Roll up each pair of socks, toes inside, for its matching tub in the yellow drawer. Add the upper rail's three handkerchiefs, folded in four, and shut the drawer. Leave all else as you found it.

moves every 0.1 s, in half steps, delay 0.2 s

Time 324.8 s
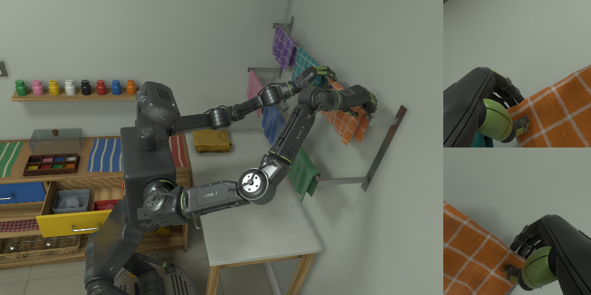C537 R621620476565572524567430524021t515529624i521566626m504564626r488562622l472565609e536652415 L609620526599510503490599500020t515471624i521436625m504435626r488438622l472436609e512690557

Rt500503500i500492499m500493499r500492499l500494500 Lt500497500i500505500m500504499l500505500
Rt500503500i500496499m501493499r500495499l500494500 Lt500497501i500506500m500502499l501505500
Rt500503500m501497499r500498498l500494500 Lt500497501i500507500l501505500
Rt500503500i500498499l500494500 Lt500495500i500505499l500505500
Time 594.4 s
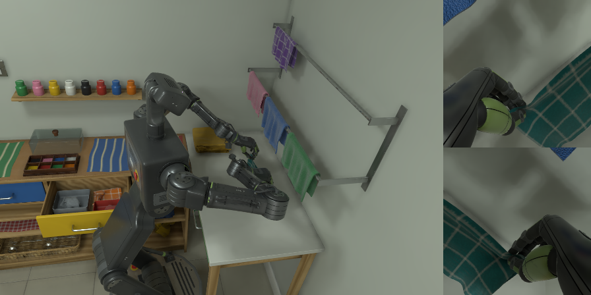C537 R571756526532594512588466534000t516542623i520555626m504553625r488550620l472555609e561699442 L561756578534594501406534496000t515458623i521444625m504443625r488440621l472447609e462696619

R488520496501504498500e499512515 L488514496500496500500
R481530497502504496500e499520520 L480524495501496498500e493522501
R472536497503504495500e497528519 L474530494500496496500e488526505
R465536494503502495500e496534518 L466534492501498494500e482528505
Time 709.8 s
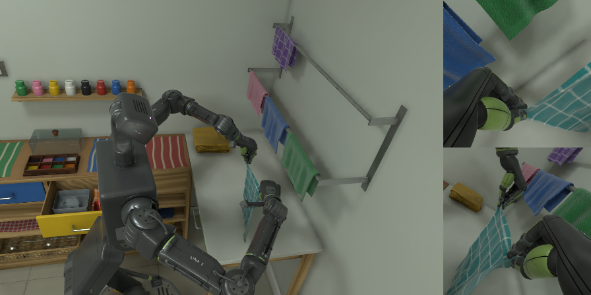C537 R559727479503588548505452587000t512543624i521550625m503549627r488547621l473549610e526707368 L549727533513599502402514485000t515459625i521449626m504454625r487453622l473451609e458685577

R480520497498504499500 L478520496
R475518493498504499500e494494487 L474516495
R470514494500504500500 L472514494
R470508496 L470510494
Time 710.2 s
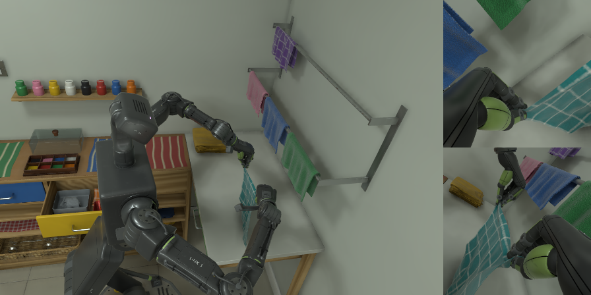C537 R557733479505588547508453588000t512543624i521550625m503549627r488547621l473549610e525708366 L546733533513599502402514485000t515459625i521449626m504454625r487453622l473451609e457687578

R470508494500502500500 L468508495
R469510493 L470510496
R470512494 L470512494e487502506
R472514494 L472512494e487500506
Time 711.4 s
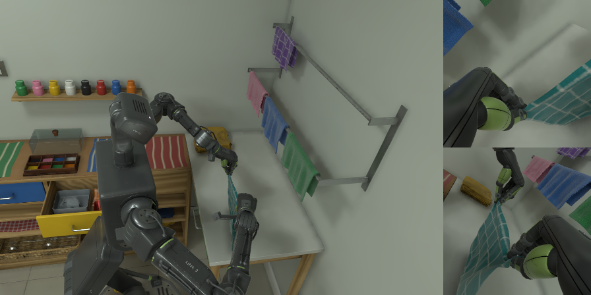C537 R539743475506588547510453588000t512543624i521550625m503549627r488547621l473549610e519708358 L529743529513599502402513484000t515459625i521449626m504454625r487453622l473451609e448692583

R474520495 L474518495499500502500
R476518496 L474518495
R476518496 L476520496499500502500
R476520496 L476520496
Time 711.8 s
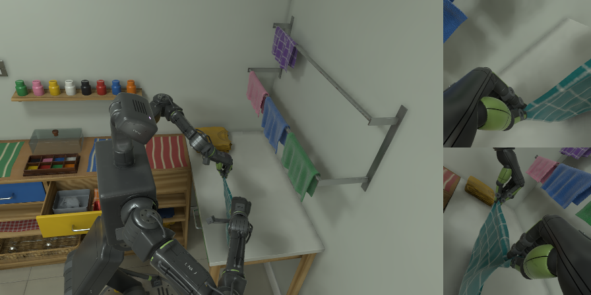C537 R534747474506588547510453588000t512543624i521550625m503549627r488547621l473549610e517710356 L523747528512599502402512485000t515459625i521449626m504454625r487453622l473451609e445694583

R476520496500498500500 L476520496499500502500
R479520494 L478520496
R479520494500496500500 L478520496501500503500
R478520496 L479520494
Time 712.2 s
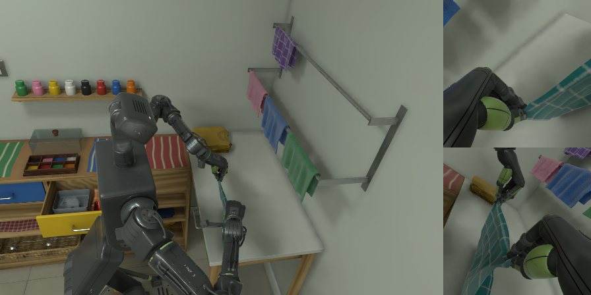C537 R529752473506588547510453588000t512543624i521550625m503549627r488547621l473549610e516713355 L518752527510599501402511485000t515459625i521449626m504454625r487453622l473451609e443696584

R478522496500498500500 L479520494499500502500
R476522496500498500500 L478522496499500504500
R479522494 L478522496e496504501
R480522495502498501500 L479522494499500504500
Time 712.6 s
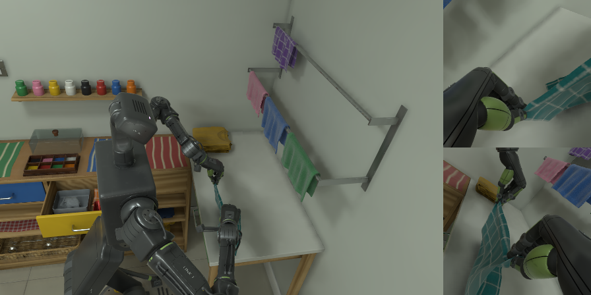C537 R525757472505588547508453588000t512543624i521550625m503549627r488547621l473549610e514716354 L514756526509600502402509485000t515459625i521449626m504454625r487453622l473451609e442699584

R480522495503496499500 L480522495
R480522495503496499500 L480522497501500504500
R480520495 L480520497501500504500
R482518496502498501500 L484518497
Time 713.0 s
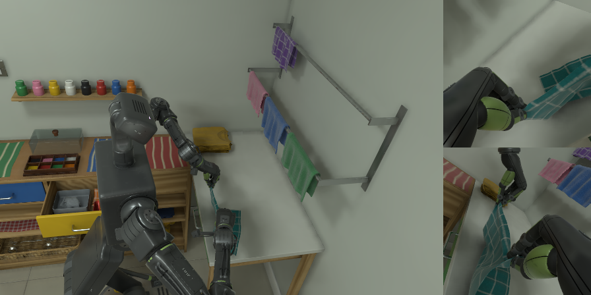C537 R521762472504588548506452588000t512543624i521550625m503549627r488547621l473549610e512718353 L510762526506600501401506484000t515459625i521449626m504454625r487453622l473451609e440700585

R486514497504498499500 L486514497499500502500
R490510499 L490508499
R494504498 L494504498499500502500
hold
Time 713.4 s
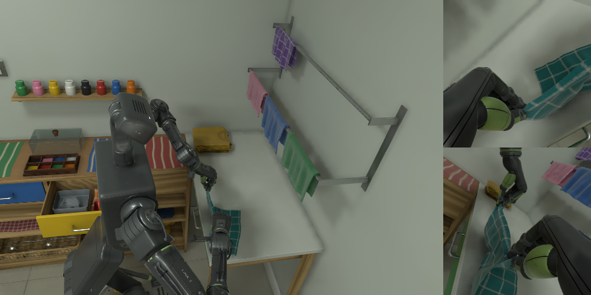C537 R517766471503587550505450587000t512543624i521550625m503549627r488547621l473549610e510720353 L507766525504600501401504484000t515459625i521449626m504454625r487453622l473451609e440702585

hold
hold
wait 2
R497498501
hold
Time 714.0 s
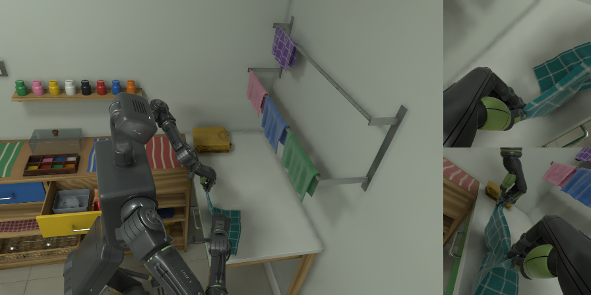C537 R517767471503586550504450586000t512543624i521550625m503549627r488547621l473549610e510721353 L506767525503600500401503484000t515459625i521449626m504454625r487453622l473451609e439703585

R497498501
hold
hold
hold
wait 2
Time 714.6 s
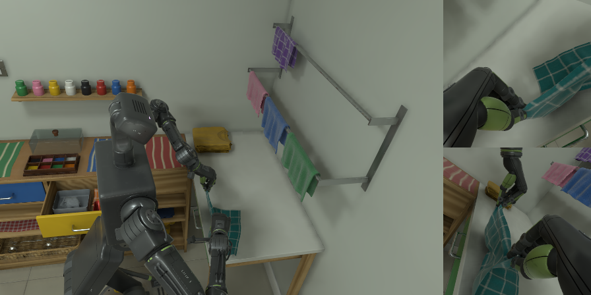C537 R517767471503586550504450586000t512543624i521550625m503549627r488547621l473549610e510721353 L506767525503600500401503484000t515459625i521449626m504454625r487453622l473451609e440703585

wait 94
R492500497500502500500 L503500497500504500500
R487502493500506500500 L510502495500508500500
R483504488499510502500 L518502492502510501500
R484506486500512500500 L522502491501512503500
R488506487500512500500 L525504490499514504500
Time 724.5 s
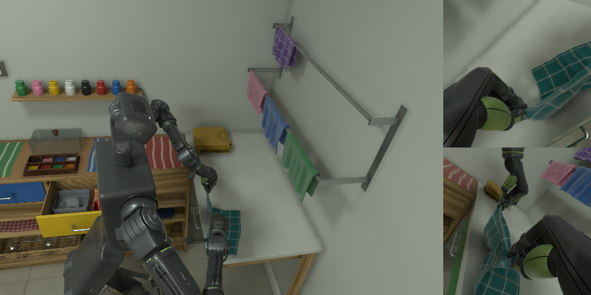C537 R515768470505587550507450586000t512543624i521550625m503549627r488547621l473549610e508724352 L508767524503600500401503488000t515459625i521449626m504454625r487453622l473451609e440703584

R491506488500510500500 L524506492499512502500
R497506490500508500500 L525506494501510503500
R500506494500508500500 L525506494501510504500
R506506496500508500500 L527504495501510504500e526490492
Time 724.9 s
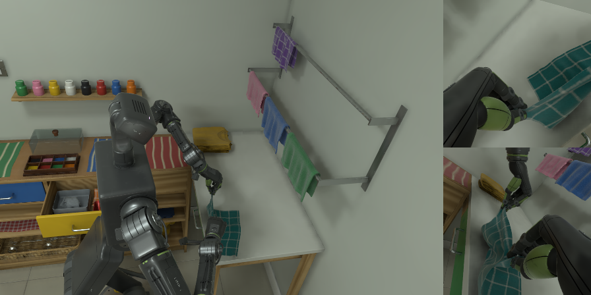C537 R513769467508587549514450586000t513543624i521550625m503549627r488547621l473549610e500729349 L513769522501600500400501497000t515459625i521449626m504454625r487453622l473451609e444702583

R511506498500508500500 L527504497501508504500e524490494
R516506497500506500500 L526506499501506504500e525496490
R520506499500504500500 L527506497499506504500e526498488
R522508499500504500500 L525508496501506504500
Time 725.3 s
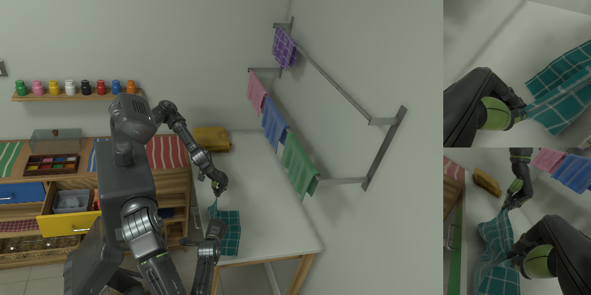C537 R516771467511587548519450585000t513543624i521550625m503549626r488547621l473549610e497732348 L519770522497600501400497504000t515459625i521449626m504454625r487453622l473451609e450701581

R522508499501504498500 L524508498501506504500
R520508499501504498500 L524510498500506506500
R520510499 L522510497500504506500
R520514497502502501500 L522512497501504504500
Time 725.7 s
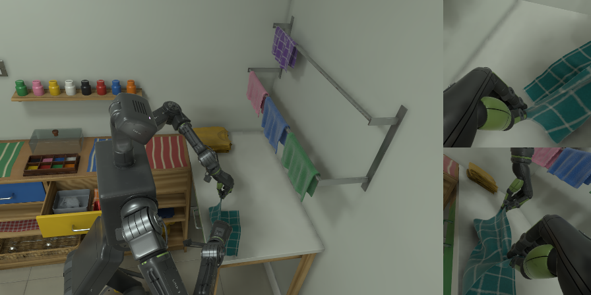C537 R521773466513587548521450584000t513543624i521550625m503549626r488547621l473549610e498732349 L525773521493600501401492509000t515459625i521449626m504454625r487453622l473451609e455701579

R520516497 L520514497501504504500
R520516499 L520516499502504505500
R520516499503502499500 L518516498502504507500
R518518498 L518516498500502506500
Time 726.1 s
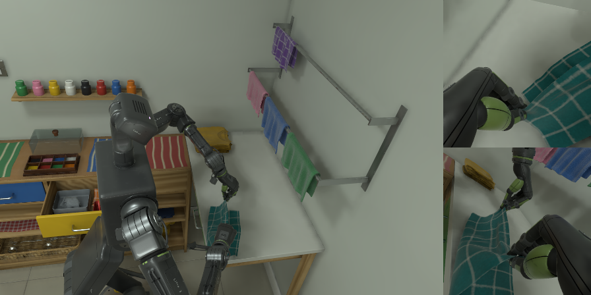C537 R525776466513586549523449583000t513543624i521550625m503549626r488547621l473549610e499732350 L530776520488599501401488512000t515459625i521449626m504454625r487453622l473451609e461701576

R516518497501500498500 L518518498501500504500
R516518497 L518520498501500504500
R515520499503500499500 L516520497501500504500
R513520498 L516520497502500505500e524504481
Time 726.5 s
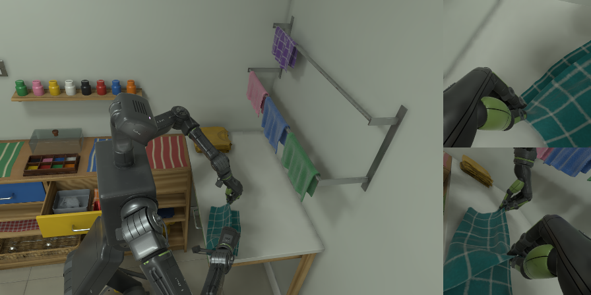C537 R530781466514586550523448583000t513543624i521550625m503549626r488547621l473549610e501732351 L534780520483599503402483513000t515459625i521449626m504454625r487453622l473451609e466702573

R513520498 L515520499502500505500e524500481
R515520499 L515520499501500504500e522508480
R515520499 L513520498501500504500
R513518498 L513518498501500504500
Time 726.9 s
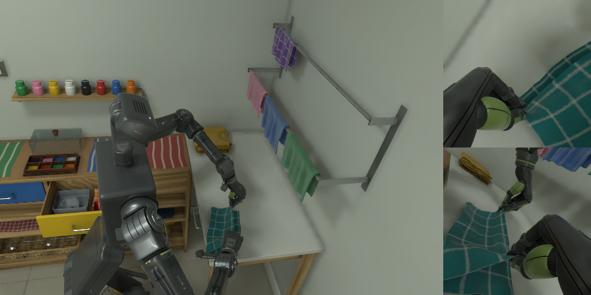C537 R533786465514585551522447582000t513543624i521550625m503549626r488547621l473549610e503732353 L538785520479598504403479513000t515459625i521449626m504454625r487453622l473451609e471703569

R511516500 L511516500501500504500
R509512499 L508512501
R507508498 L504508499499500502500
hold
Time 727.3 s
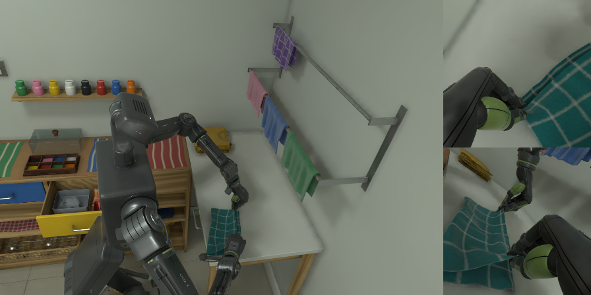C537 R537790465514585551522447582000t513543624i521550625m503549626r488547621l473549610e505731355 L541789519475597504404475513000t515459625i521449626m504454625r487453622l473451609e474706565

hold
hold
R497498501
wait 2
R497498503 L497498501
hold
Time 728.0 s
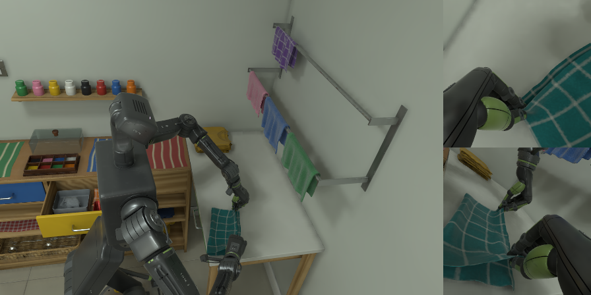C537 R538791465514585551522447582000t513543624i521550625m503549626r488547621l473549610e506731355 L542790519475597503404474513000t515459625i521449626m504454625r487453622l473451609e475707564

R497498501 L497498501
hold
hold
R503502499 L502502501501500503500
R504506499502500501500 L506508500501498504500
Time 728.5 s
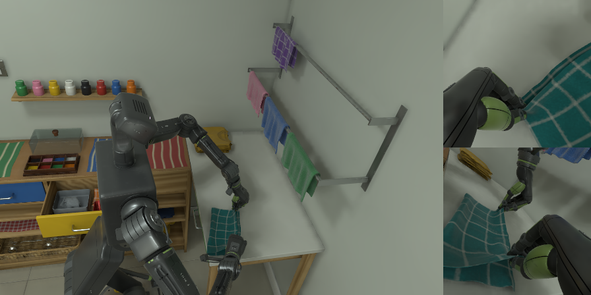C537 R538791465514585551522447582000t513543624i521550625m503549626r488547621l473549610e506731356 L542790520475597503404474513000t515459625i521449626m504454625r487453622l473451609e475707564

R504508499 L507510498501498504500
R504508499 L506508500501500504500
R503504499 L503504499
L500500500
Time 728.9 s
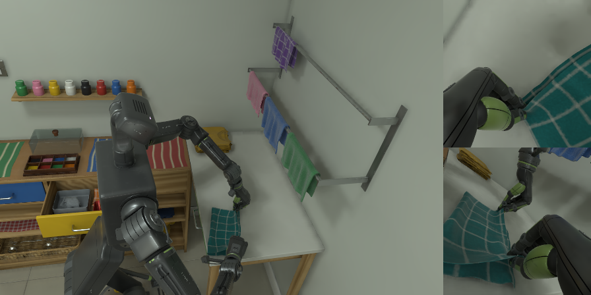C537 R539793465514585552523447581000t513543624i521550625m503549626r488547621l473549610e507731356 L543792520471596504405471512000t515459625i521449626m504454625r487453622l473451609e476708562

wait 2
Ri499487495 Lt503476490
Rt504515494i499491497m501496497r499502501l499502500 Lt502482493i499510496m501502498r500498500l500498500
Rt503504498i499499499m501502498r499506501l499506500 Lt501494497i500500499m500495500r500494500l498493501
Rt502496500i499505500m501507499r500508500 Lt500502499i500494500m500491500r500492500l500493500
